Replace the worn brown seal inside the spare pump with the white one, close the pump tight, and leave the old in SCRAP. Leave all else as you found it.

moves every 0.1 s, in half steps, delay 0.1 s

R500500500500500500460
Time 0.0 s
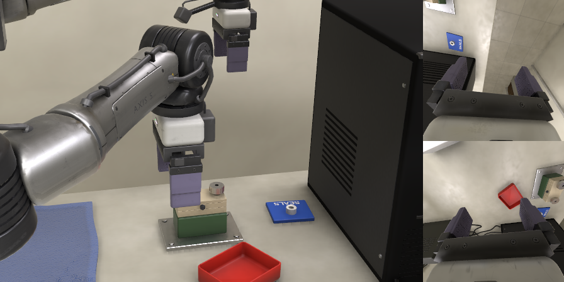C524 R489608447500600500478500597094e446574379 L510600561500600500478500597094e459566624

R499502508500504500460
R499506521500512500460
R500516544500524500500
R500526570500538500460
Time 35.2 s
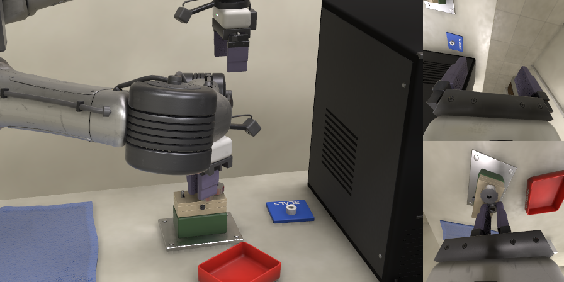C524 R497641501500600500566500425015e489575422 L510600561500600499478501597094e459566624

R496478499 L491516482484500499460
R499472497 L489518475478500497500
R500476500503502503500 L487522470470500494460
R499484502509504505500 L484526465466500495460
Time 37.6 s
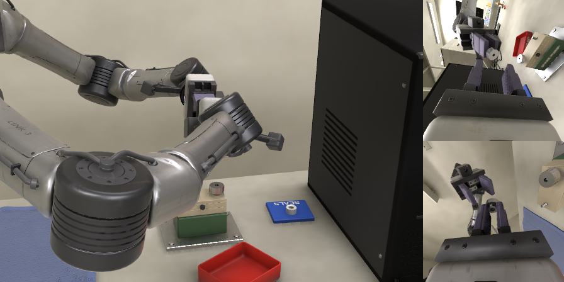C524 R497616512478543588497589455015e472589399 L499617525515506401492600504040e435634626

R501494511525514514500e483546494 L501496485470500494500
R501496509521512513500e482550496 L500496487474500496500
R500498506516508509500e485542499 L501498492480500498500
R501498504511506506500 L502498494486500498500
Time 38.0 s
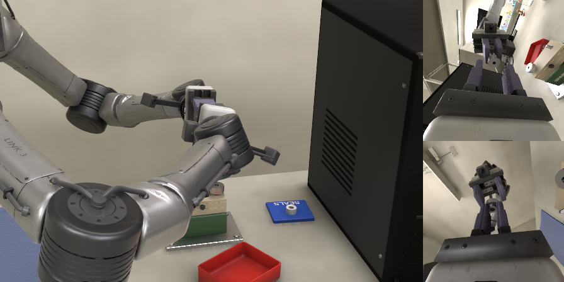C524 R498615514484525595483595472015e468598398 L499616522515484402495598483040e430646615

hold
R499500502502500501500
R499500502502500501500 L500500500
hold
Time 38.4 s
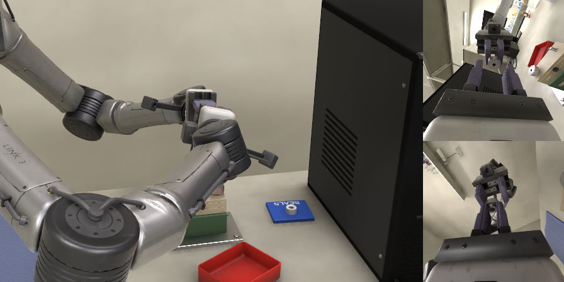C524 R498614515485521597481595476015e467601398 L499616521515479403496598479040e428649611

hold
L501500492500500500496
L501498484
L501496479
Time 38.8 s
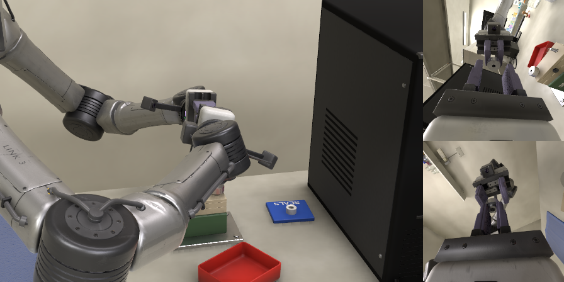C524 R498615515485521597480595477015e467602398 L499616520515479403496598479039e428649611

L501496477
L502496482
L502496488
L502498494
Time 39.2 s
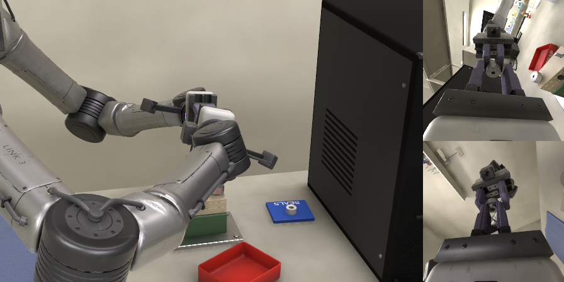C524 R498615515485521597480595477015e467602398 L499615516515479403496598479036e430649608

hold
hold
L500500500500500500483
hold
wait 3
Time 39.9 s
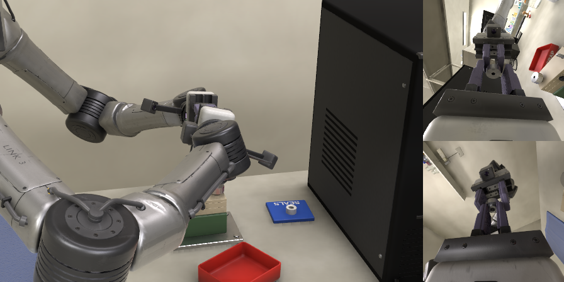C524 R498615515485521597480595477015e467602398 L499615515515480403496598479034e431649608

hold
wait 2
R500500500500500500515 L500500500500500500490
hold
hold
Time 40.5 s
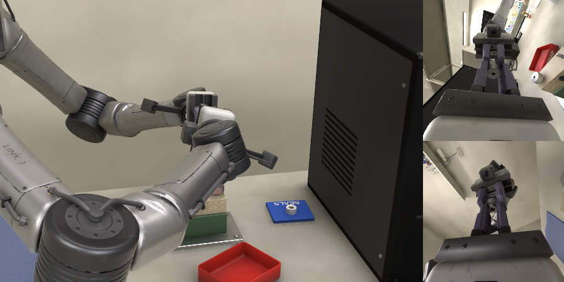C524 R498615515485521597480595477015e467602398 L499615515515479403496598479025e431649608

hold
hold
hold
R502498494500500500508 L499500504
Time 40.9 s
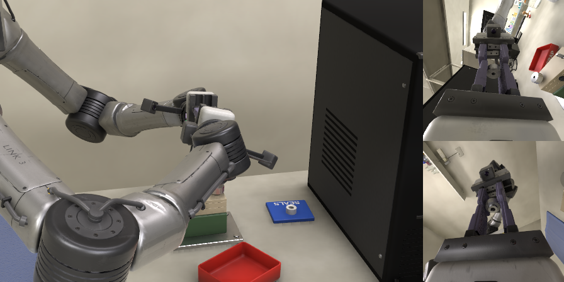C524 R498615515485521597480595477030e467602398 L499615515515480403496598479024e431649608

R502496486e490506492 L499502508
R503498484496502505500e488508492 L498504512502500501500
R502500488489502513500 L498504512508500501500e504484527
R501500492482506523500 L498506512516500503500e513468542
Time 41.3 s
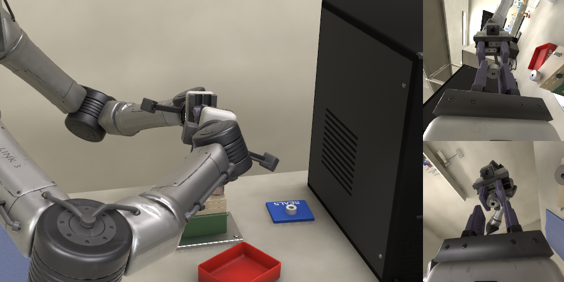C524 R498614512485522596477594475038e465603396 L499616517515481403496598480024e430649609

R502502492475510532500 L499508515524500504500e517458550
R504504489467516542500 L496512518530500504500e521446557
R503504484460524552500 L493516521538500506500e527432564
R504504482457530555500 L493520523542500507500e529426560
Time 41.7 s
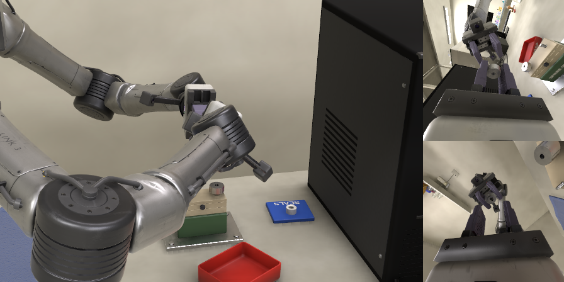C524 R498615510486538591451577460038e467594395 L498618520516500401493600499024e434640620

R504506482457534555500 L493522521542500506500e530424550
R504506480455538555500 L492524516542502506500e529426539
R504506480455542553500 L493526515542500507500
R506506481457546549500 L493526515542500507500
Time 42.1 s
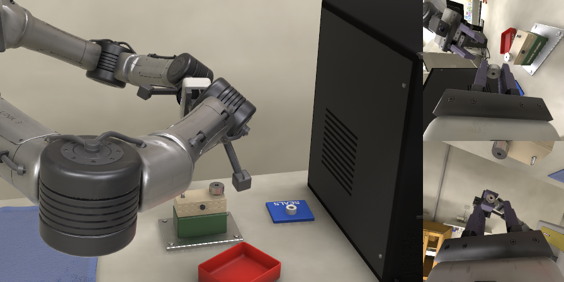C524 R499616506488561578416535459038e470582396 L497623525515532406489595531024e440624631

R504508480458550545500 L492528512542500507500
R505508478457554541500 L492528510544500506500
R505508478458556539500 L493530508544500506500
R507508479459558535500 L493532508542500507500
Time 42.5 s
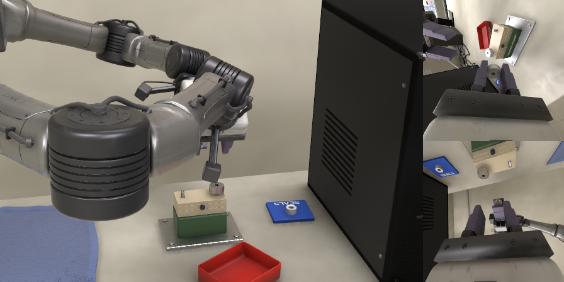C524 R500618501492580559400496491038e472574398 L495629527513561422484579559024e446612633

R507508479458560531500 L493534508542500507500
R507508479460564525500e518458529 L492534506542500506500
R507508477460566520500e518460529 L492536504542500506500
R507508477461568517500e518468529 L494538504542500507500
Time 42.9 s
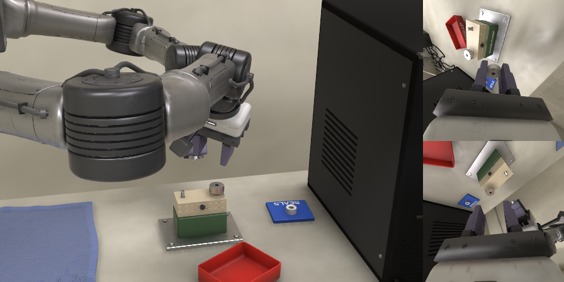C524 R502619497495593536410480540038e476566403 L493637529509583445480556580024e452603629

R507510477462570513500e519474532 L494540506542500507500
R507510477466570508500e515472530 L494542506542500507500
R507510479471570505500 L496542505542500506500
R509510480478570503500 L496540505540500507500
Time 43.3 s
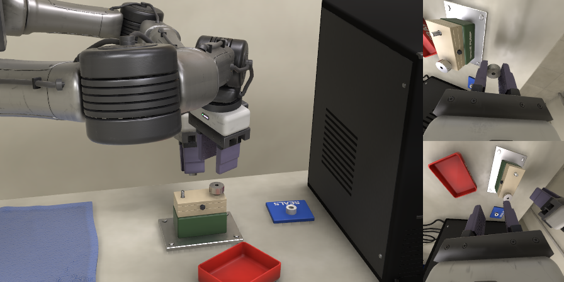C524 R504622492499599511445490583038e480560410 L492646530504596473478527594024e459598620

R508510482483570501500 L498534506534500505500
R508510484489570501500 L498528506526500504500
R508510484496570501500e497496497 L499520504518500502500e511492472
R510512482500570500500e494498492 L499520502512500502500e509496480
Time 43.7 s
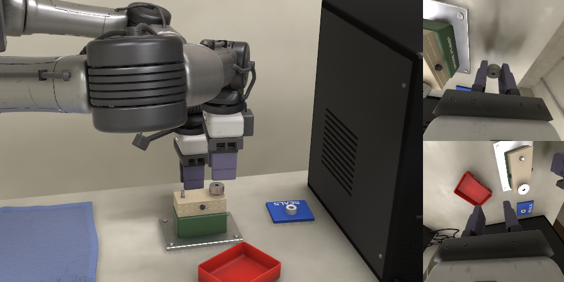C524 R505624488500600500494500600038e481558412 L492653531501600496477504597024e464596610

R510512482500570500500e495502490 L500526500e504506489
R508514484500570500500e495506490 L498528499
R507514485500570500500e496504492 L498524499
R509514486500566500500e496504492 L500520500
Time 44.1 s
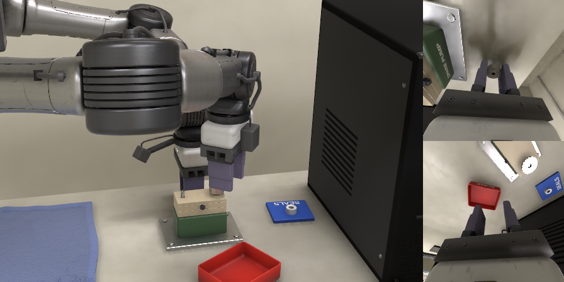C524 R507627484500600500546500589038e480558411 L492658531500600500477500597024e465597607

R508512488500556500500e496504492 L500516500
R508510490500544500500 L500510500
R504506493500532500500 L500506500
R502504494500520500500 L500502500500500500514
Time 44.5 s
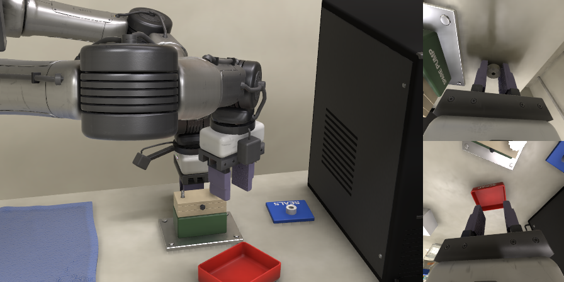C524 R509629482500600500576500565038e479559409 L492662531500600500477500597024e465599607

hold
hold
hold
hold
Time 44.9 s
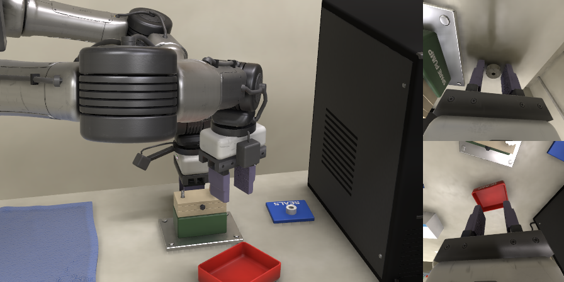C524 R509629481500600500580500560038e479560409 L492662531500600500477500597038e465599607

hold
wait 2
L500494500
L500484500
L502476501
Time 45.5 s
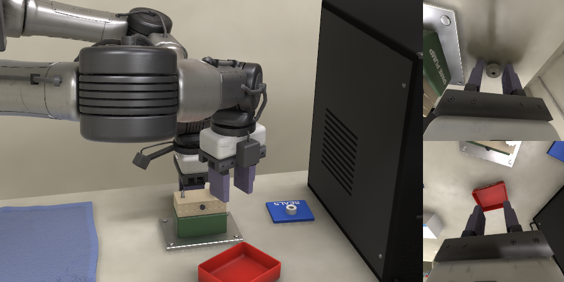C524 R509629481500600500580500560038e479560409 L491661531500600500477500597038e465599607

L501470503
L498460508
L494450517
L493438540
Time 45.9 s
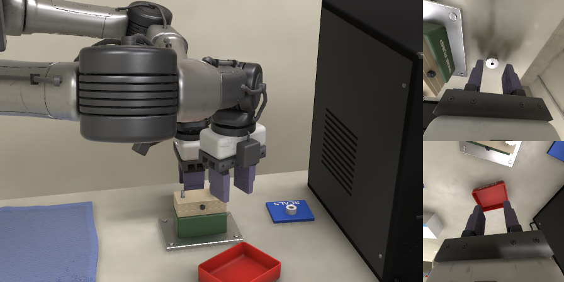C524 R509629481500600500580500560038e479560409 L491653532500600500477500597038e465595608

R501500503 L490434562500500500540
R498502514500502500500 L486440582500500500540
R494506525500504500500 L482454593500500500540e461462582
R491510541500506500500 L480462599501500503540
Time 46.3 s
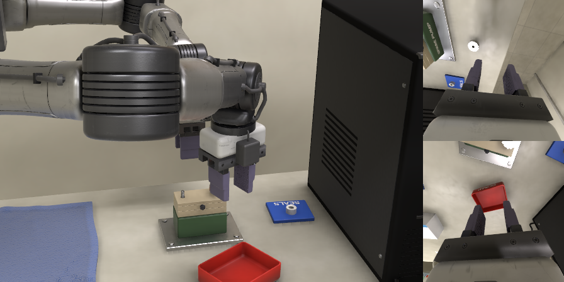C524 R509630483500600500580500560038e479560410 L489640547501600500477500597048e461588621

R488512555500506500500 L480464601501500503540
R488512561500508500500e530496550 L482464599500500500532
R486514561500508500500e529494554 L482466599
R486514561500508500500 L484468594
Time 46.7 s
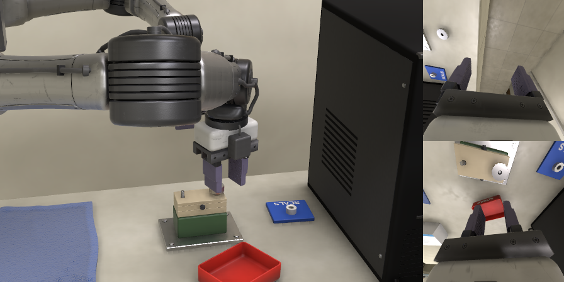C524 R506632494500600500584500555038e485560418 L485632569500600500477500597084e449581639

R488512557500508500500 L483472583
R491510546501506498500 L488480561
R494508532501504498500 L494488538
L498494514
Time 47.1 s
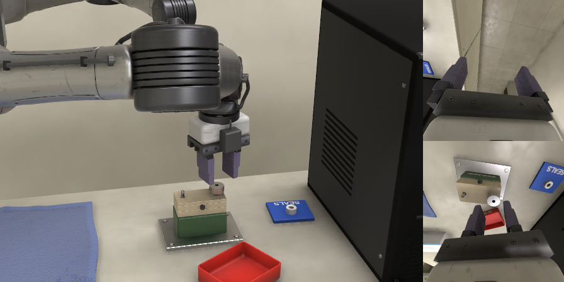C524 R504635506501600500586500551038e490560429 L481627585500600500478500597094e436578651

R499500504
hold
hold
R500506500499512502500
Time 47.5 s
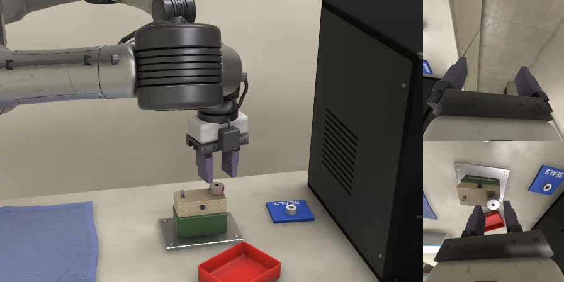C524 R504635507501600500586499550038e491560431 L481626586500600500478500597094e434578653

R500514500499526502500
R500526500500534500500
R500534500500534500500e504512506
R500532500500526500500e504512506
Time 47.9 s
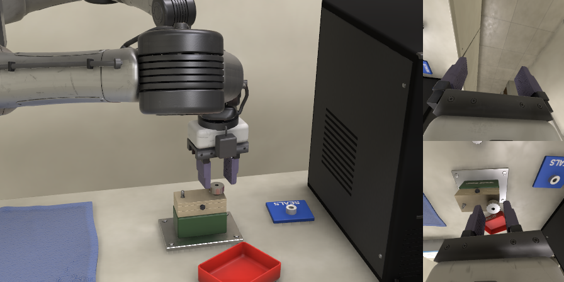C524 R504639507500600500595500533038e492562432 L481626586500600500477500597094e434578653

R500524500500514500500e503510503
R500512500500506500500
hold
hold
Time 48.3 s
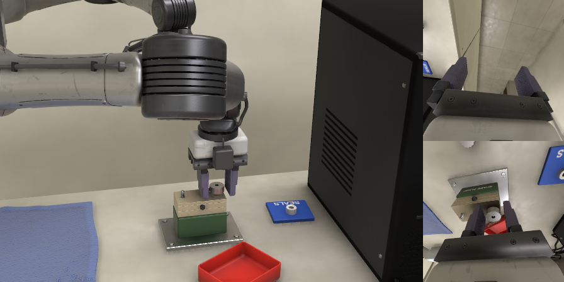C524 R504643507500600500597500523038e492564433 L481626586500600500477500597094e434578652

R500500500501500498462
hold
hold
hold
hold
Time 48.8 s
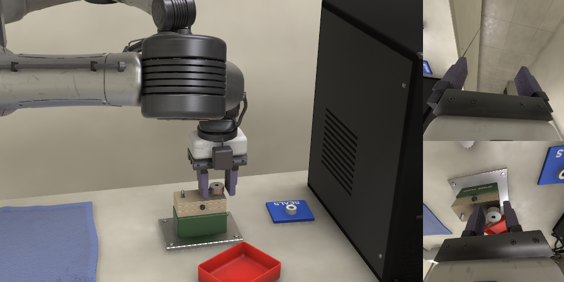C524 R504643507500600500597500523035e492564433 L481626586500600500477500597094e434578652

hold
hold
hold
R500500500500454500500
R500500500500408500500e500502500
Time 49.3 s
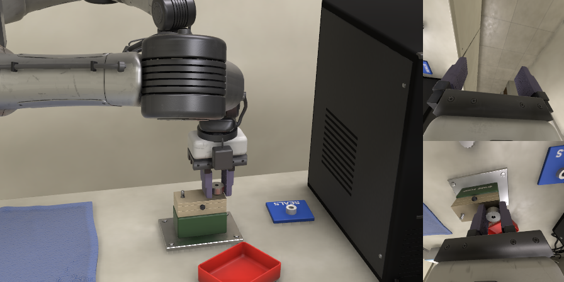C524 R504643507500600500597500523024e492564433 L481626586500600500477500597094e434578652

R500500500500392500500
R500500500499392502500e500498500
R500500500499392502500
R500500500500390500500
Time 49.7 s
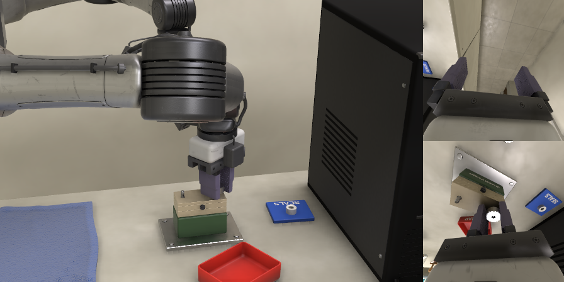C524 R503643507500600500557500582024e492565433 L481626586500600500477500597094e434578652

R500500500500390500500e500498500
R502500501500392500500
R502500501500390500500
R502500501500390500500e500500500
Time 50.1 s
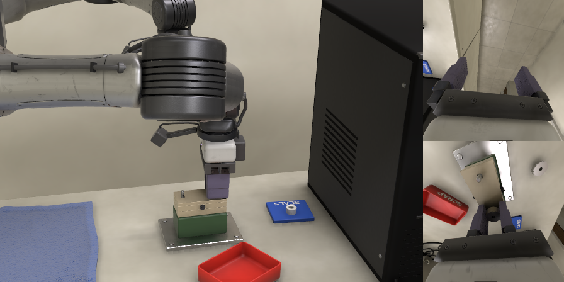C524 R503643507500600500479500598024e492565433 L481626585500600500477500597094e434578652

R502500501500392500500
R502500501500392500500
R502500501500390500500e500500500
R502500501500392500500
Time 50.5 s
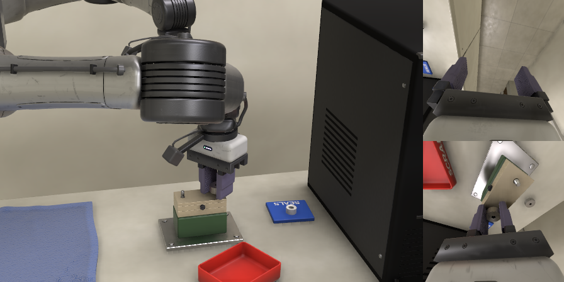C524 R504643507500600500414500551024e492565432 L481626585500600500477500597094e434578652

R500500500500392500500e501498504
R500500500500390500500
R499500502500390500500
R499498502500392500500e500498500
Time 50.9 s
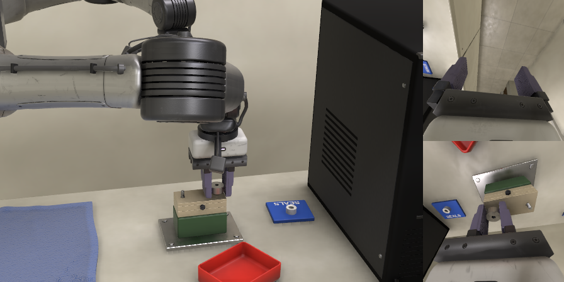C524 R504643507500600500404500472024e492565432 L481626586500600500477500597094e434578652

R499498502500392500500
R500498500500390500500
R500498500500390500500e500500500
R500498500500392500500
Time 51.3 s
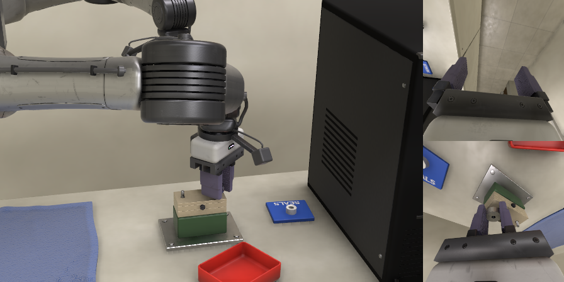C524 R504643507500600500455500411024e492566432 L481626586500600500477500597094e434578652

R500498500500390500500e499494502
R500498500500390500500
R500498500500392500500
R500498500500392500500e500500500
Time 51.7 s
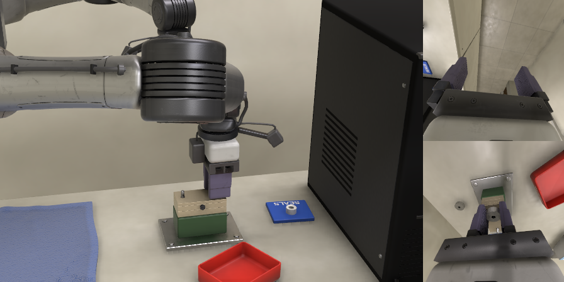C524 R504643507500600500534500406024e492565432 L481626586500600500477500597094e434578653

R500498500500390500500
R500498500500398500510e500496500
R500498500500440500500
R500498500500490500500
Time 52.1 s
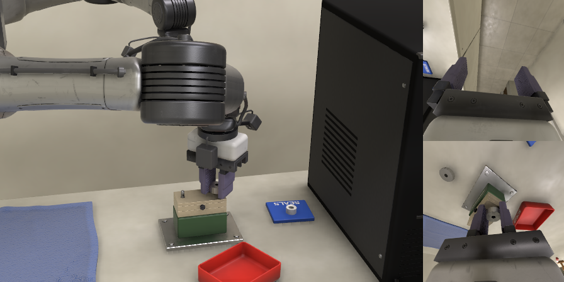C524 R504643507500600500591500458024e492565432 L481626586500600500477500597094e434578653

R500500500500546500500
R500500500500590500500e500500500
R500500500500608500500
R500500500500610500500e500498500
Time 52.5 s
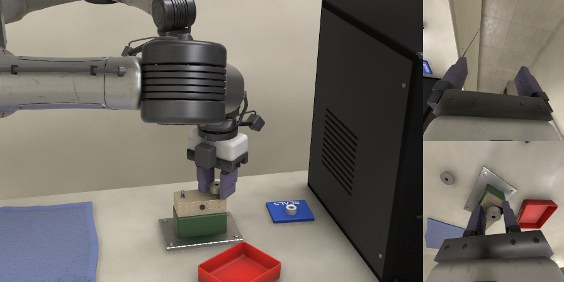C524 R504643507500600500577500436034e492565432 L481626586500600500477500597094e434578652

R499502497500610500500
R500500500500610500500e500498500
R500500500500612500500
R500500500500610500500e499494502
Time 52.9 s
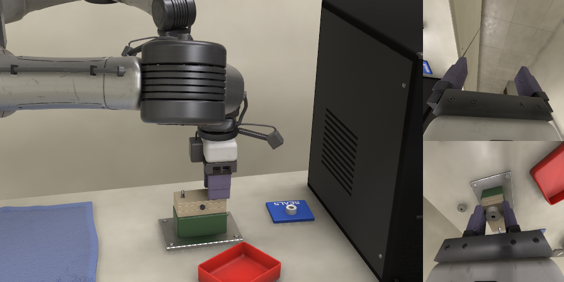C524 R504643507500600500505500400034e492565432 L481626586500600500477500597094e434578652

R500500500500610500500
R500498500500612500500
R500500500500610500500e500498500
R500502500500610500500
